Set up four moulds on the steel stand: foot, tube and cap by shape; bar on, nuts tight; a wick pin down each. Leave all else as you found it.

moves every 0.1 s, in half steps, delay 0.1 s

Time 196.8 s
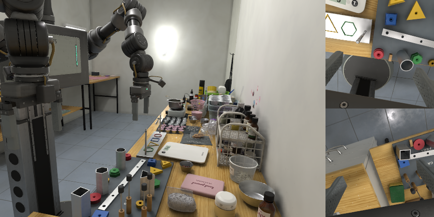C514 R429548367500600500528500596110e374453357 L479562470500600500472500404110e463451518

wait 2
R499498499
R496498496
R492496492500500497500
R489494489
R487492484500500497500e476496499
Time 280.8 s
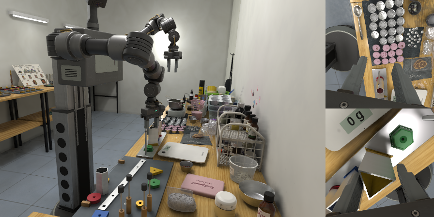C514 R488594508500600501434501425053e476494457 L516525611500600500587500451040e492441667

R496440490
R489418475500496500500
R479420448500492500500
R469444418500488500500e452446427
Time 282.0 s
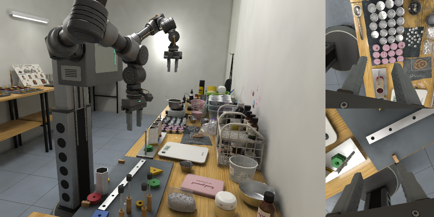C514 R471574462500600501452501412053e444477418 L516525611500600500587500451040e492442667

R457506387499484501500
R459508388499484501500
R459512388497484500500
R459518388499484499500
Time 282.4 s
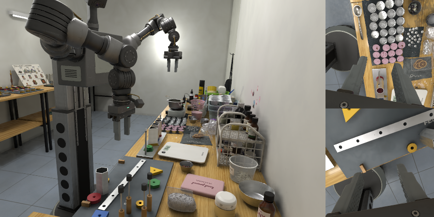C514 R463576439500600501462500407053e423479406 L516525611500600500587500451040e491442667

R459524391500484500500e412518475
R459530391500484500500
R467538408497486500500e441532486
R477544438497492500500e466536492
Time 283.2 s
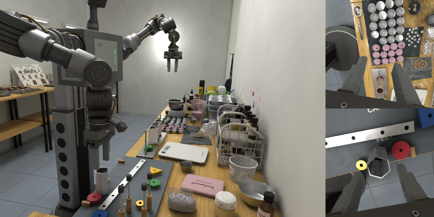C514 R452587411500600500475500403053e400489399 L516525611500600500587500451040e492442667

hold
R501514501
R503530503
R500544503e508532500
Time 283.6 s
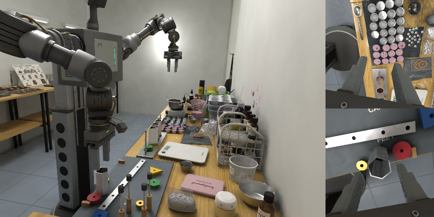C514 R452589411500600500475500403053e400489399 L516525611500600500587500451040e492442667

R500546500
R497540500
R500526500499500499500
R500514500
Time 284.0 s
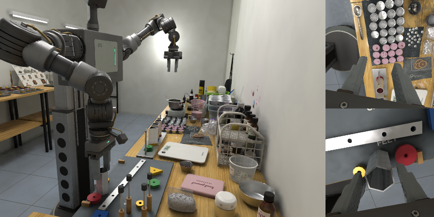C514 R452597411500600500475500403053e402495399 L516525611500600500587500451040e491442667

hold
hold
hold
R500500500500500500460
R500500500500500500460
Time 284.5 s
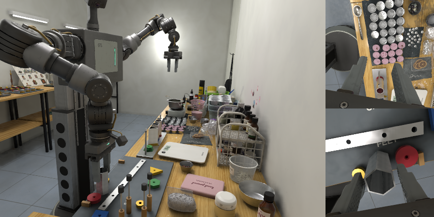C514 R452598411500600500475500403053e403496399 L516525611500600500587500451040e491442667

R500500500500500500460
R499500501500500500462
R499496501
R500476503
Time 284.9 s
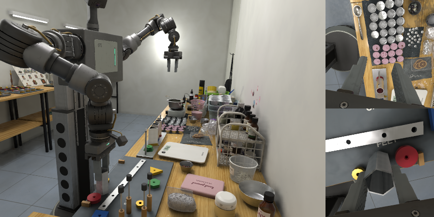C514 R452598411500600500475500403037e402496399 L516525611500600500587500451040e491442667

R503452506
R513432530500506500500
R524424558500510500500
R534426582499514501500
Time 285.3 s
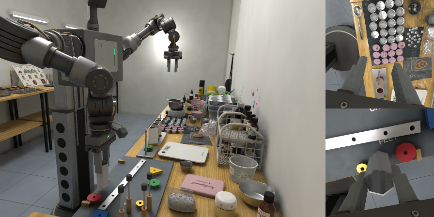C514 R453590413500600500474500403037e401492399 L516525611500600500587500451040e491442667

R540436593501514501500e566460515
R541444598501516501500e578462521
R543450599501516501500e585456528
R540454602500516500500e591452537
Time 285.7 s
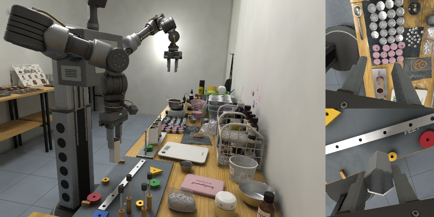C514 R462576433500600499463500407037e417483403 L516525611500600500587500451040e492441667

R541456600500516500500e591452542
R541458603500518500500e592458549
R543462605501518501500e592462558
R543466605503518500500e588452568
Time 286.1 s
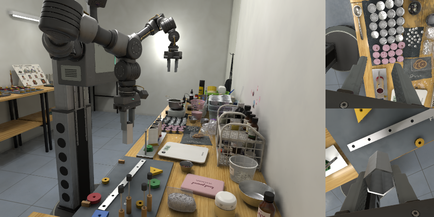C514 R469568451500600499454499411037e432476410 L516525611500600500587500451040e492441667

R544468606501518499500e588448579
R544470606500518500500
R543476607500518500500
R544488609500518500500
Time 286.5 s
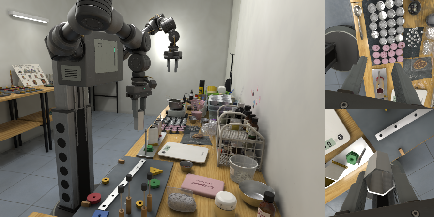C514 R477561473500600499443499418037e449467426 L516525611500600500587500451040e492442667

R541504600501516499500
R530544572501512499500e558530561
R516584538e545562537
R506608511
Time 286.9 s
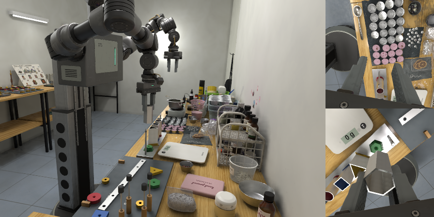C514 R486565493500600499434499425037e466472443 L516525611500600500587500451040e492441667

R500614500
R499598496
R499570499
R500538500
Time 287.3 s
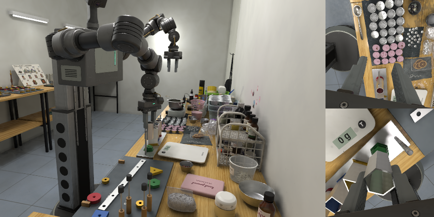C514 R486584494500600500434500425037e469485444 L516525611500600500587500451040e492441667

hold
hold
hold
hold
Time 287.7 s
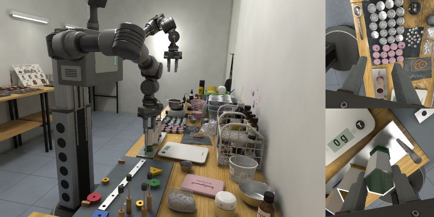C514 R486589494500600499434500425037e470489444 L516525611500600500587500451040e492441667

R499506499
R499512499501502501500
R499514499
R500512500
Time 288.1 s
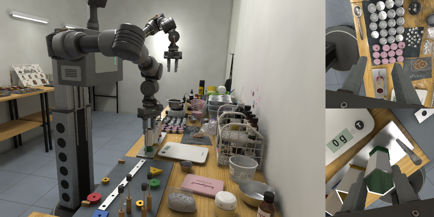C514 R486591494500600500433500426037e470491444 L516525611500600500587500451040e492441667

R500516500
R500520500
hold
hold
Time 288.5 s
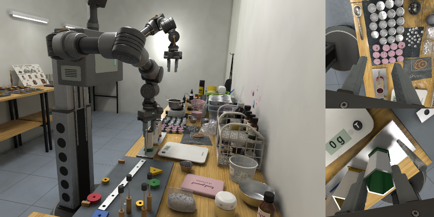C514 R486594494499600500433500426037e470493444 L516525611500600500587500451040e492441667

R500500500
hold
hold
R500500500500500500519
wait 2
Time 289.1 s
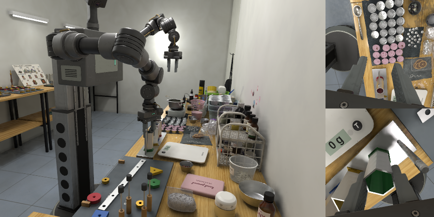C514 R486594494500600500433500426042e470493444 L516525611500600500587500451040e492441667

hold
R500490500
R500470500
R500442500
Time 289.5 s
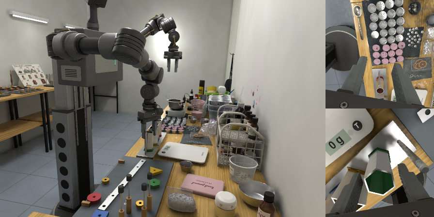C514 R486594494500600500433500426056e470493444 L516525611500600500587500451040e492441667

R499416499
R500414483500498500500
R504432453
R508464424500496500500
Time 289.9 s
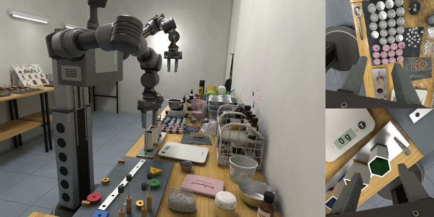C514 R486577492500600500434500425056e466480440 L516525611500600500587500451040e492441667

R513496402500496500500
R513520394500496500500
R513530394500496500500e453514448
R511534395499494501500
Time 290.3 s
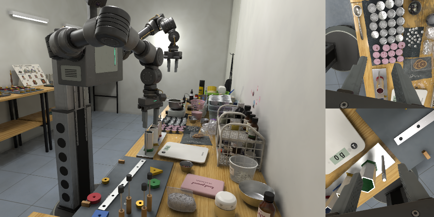C514 R488576475500600500435500424056e458480430 L516525611500600500587500451040e492441667

R513536400500494500500
R513540400500496500500
R513544400499496499500
R513546400499496499500
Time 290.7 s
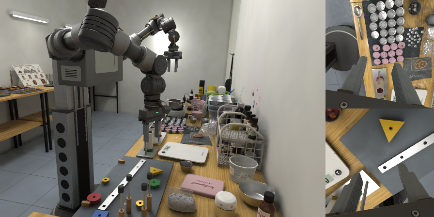C514 R491585452499600500438500421056e448486420 L516525611500600500587500451040e491442667

R511548401499496499500
R511550404500496500500e487524487
R511552407500496500500
R510550419499496499500
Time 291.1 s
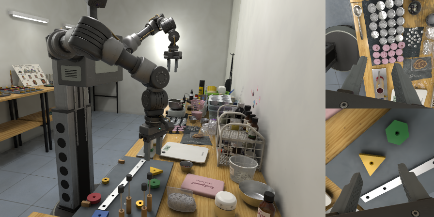C514 R493593434499600500441500420056e445490417 L516525611500600500587500451040e491442667

R507546442499496499500e494544497
R504532467e494538497
R501516487
hold
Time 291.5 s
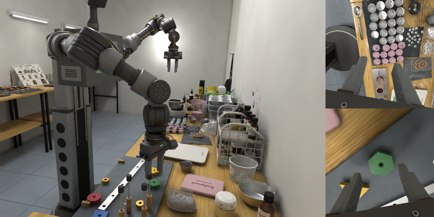C514 R495603421500600500443500418056e445498417 L516525611500600500587500451040e492441667

hold
hold
R500518500
R501536499
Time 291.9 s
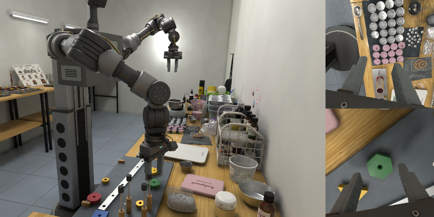C514 R495603421500600500443500418056e445499417 L516525611500600500587500451040e492441667

R500542500
R500534500
R500520500
hold
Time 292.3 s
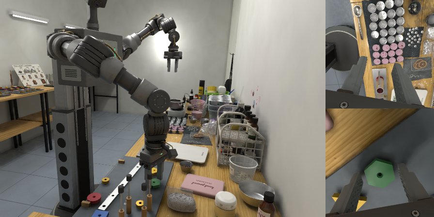C514 R495611421500600500443500418056e446504419 L516525611500600500587500451040e492441667

hold
hold
R500498500500500500460
R500498500500500500460
R499500501500500500460
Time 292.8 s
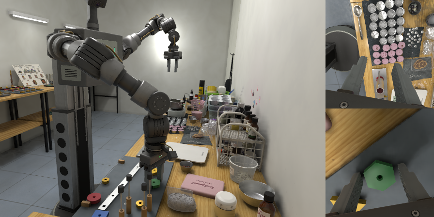C514 R495611421500600500443500418052e446504419 L516525611500600500587500451040e492441667

R499500501500500500460
R500500500500500500490
R500500500500500500490
R500488500500500500490
R500468500
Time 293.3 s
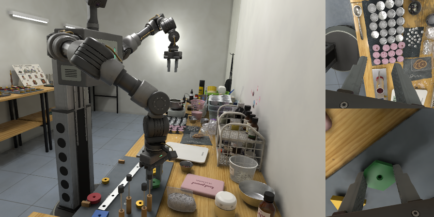C514 R495611421500600500443500418041e446504419 L516525611500600500587500451040e492441667

R499442507
R496420524500502500500
R494412545
R492420568501504501500
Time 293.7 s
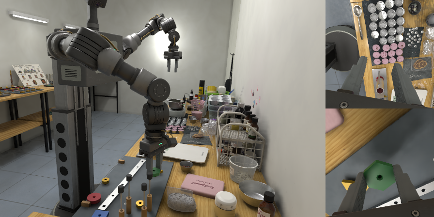C514 R495596425501600500442500419041e443494416 L516525611500600500587500451040e492441667

R489434588501504501500e506456506
R489444596501504501500e514464511
R487450600500504500500e521468518
R487454603500504500500
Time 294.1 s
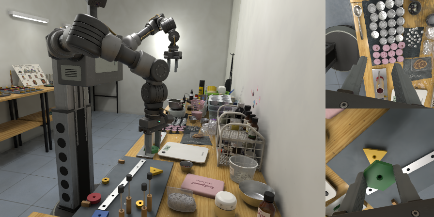C514 R493585441500600500440500420041e444488416 L516525611500600500587500451040e492441667

R486458605501506501500
R489458605501506501500
R487466606
R487470606501504501500
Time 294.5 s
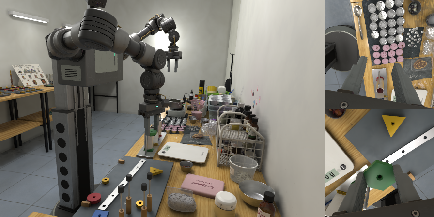C514 R490576465500600500437500423041e452482424 L516525611500600500587500451040e492441667

R487474609501506501500e551474556
R486480610500506500500e557460573
R487502600500504500500e555480572
R489534582500504500500e550518561
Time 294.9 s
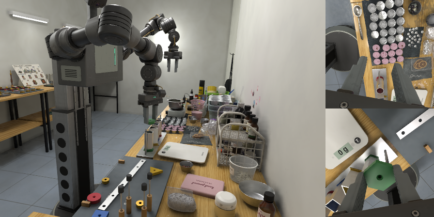C514 R487572484500600500434500425041e461478434 L516525611500600500587500451040e492442667

R493556555e537542540
R496562524e523546525
R499546504
R499522499
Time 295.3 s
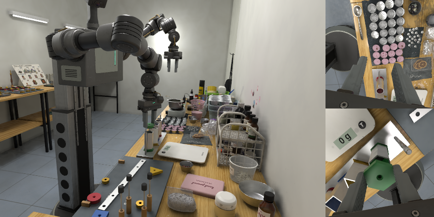C514 R486583494500600500433500426041e469485444 L516525611500600500587500451040e491442667

hold
hold
hold
R500506500
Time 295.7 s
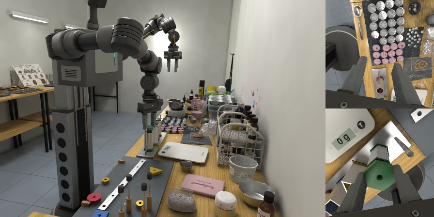C514 R486584494500600500433500426041e469485443 L516525611500600500587500451040e491442667

R500512500501500501500
R500514500
R500512500
R500514500
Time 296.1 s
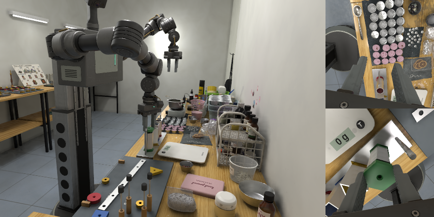C514 R486586494500600500433500426041e469487443 L516525611500600500587500451040e491442667

R500516500
hold
hold
hold
R500500500500500500518
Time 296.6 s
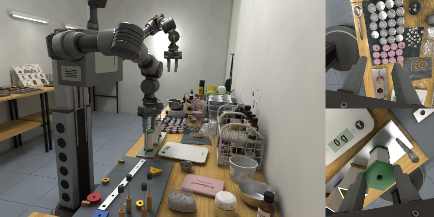C514 R486588494500600500433500426041e469489443 L516525611500600500587500451040e491442667

hold
hold
hold
R499500501
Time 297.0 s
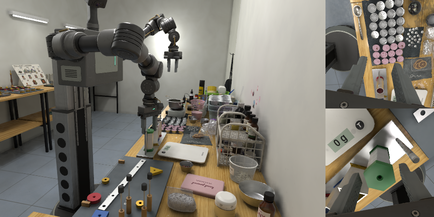C514 R486588494499600500433500426059e469489444 L516525611500600500587500451040e491442667

hold
R500490500
R500472500
R501448493500502500500
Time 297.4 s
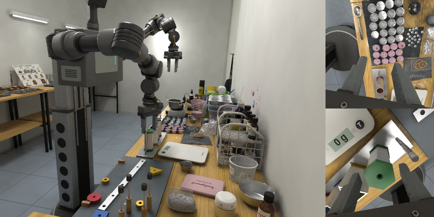C514 R486587494500600500433500426059e469489444 L516525611500600500587500451040e491442667

R501426484500506500500
R507432465500516500500
R513462439500528500500
R515496419500534500500
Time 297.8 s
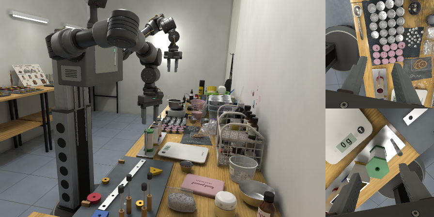C514 R487574487500600500426500433059e464479437 L516525611500600500587500451040e491442667

R517514412500536500500e460504449
R517522412500538500500
R518526414500538500500
R517532415499538501500
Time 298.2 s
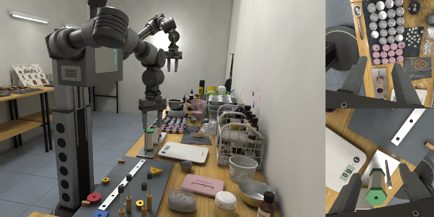C514 R491577472500600501412500452059e458480430 L516525611500600500587500451040e492441667

R517538415499536501500
R518542414499536499500
R517548412499538499500
R515558419499536499500
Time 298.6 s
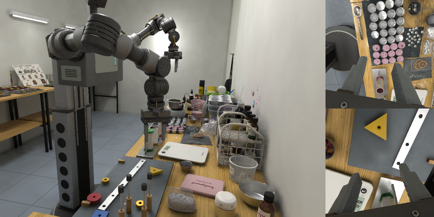C514 R495586452499600500402500480059e451488422 L516525611500600500587500451040e492442667

R513570431500530500500
R510574450499520499500e500544500
R504564476499510499500
R501544496
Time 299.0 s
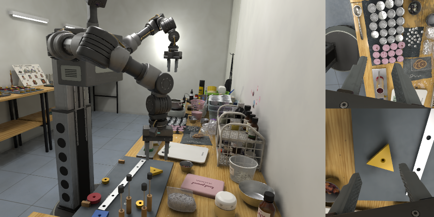C514 R497599442499600500400499495059e450495421 L516525611500600500587500451040e492441667

R500520503
hold
hold
R500500500
R500504500
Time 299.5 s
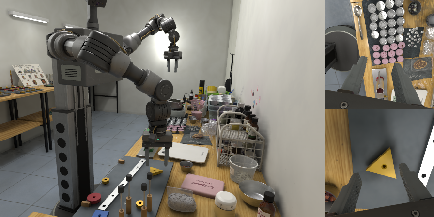C514 R497603442500600500400500495059e451499422 L516525611500600500587500451040e492441667

R500518500
R501534501
R500540500
R500534500
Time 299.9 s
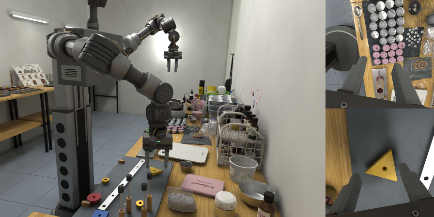C514 R497606442500600500400500495059e451501422 L516525611500600500587500451040e492441667

R500520500
R500508500
hold
hold
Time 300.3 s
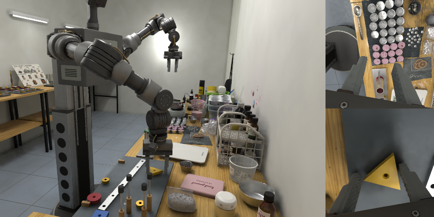C514 R497611442500600500400500495059e452505423 L516525611500600500587500451040e492441667

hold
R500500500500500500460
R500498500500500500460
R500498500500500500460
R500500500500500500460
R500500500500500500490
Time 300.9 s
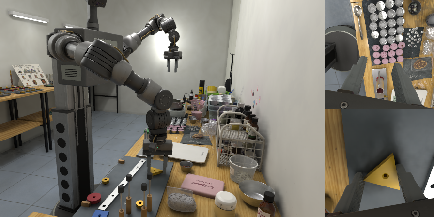C514 R497611442500600500400500495049e452505423 L516525611500600500587500451040e492441667

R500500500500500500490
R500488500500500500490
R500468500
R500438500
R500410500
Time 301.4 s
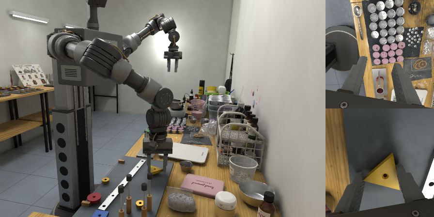C514 R497609442500600500400500495049e451503423 L516525611500600500587500451040e492441667

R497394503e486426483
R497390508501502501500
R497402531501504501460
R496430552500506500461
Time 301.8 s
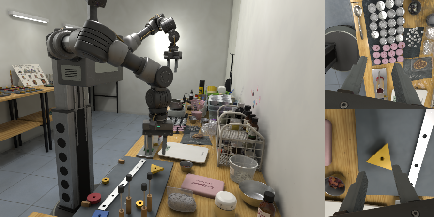C514 R497589442500600500400500495039e448490420 L516525611500600500587500451040e492441667

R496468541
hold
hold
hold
